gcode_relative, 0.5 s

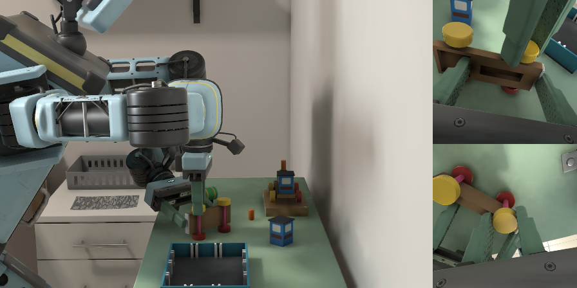R 406 -181 70, 0 1 -100, -21 -98 -1, 27. L 405 -156 40, 53 -77 -35, -82 -57 0, 78. Base. Camera 306 -1586 509, 10 97 -21, 99 -10 -2

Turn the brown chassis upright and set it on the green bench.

T1 G91 G1 X0.2 Y-0.3 Z8.2 A0.0 B0.0 C0.0 S17.0
T2 G91 G1 X0.0 Y0.0 Z0.0 A0.0 B0.0 C0.0 S75.0
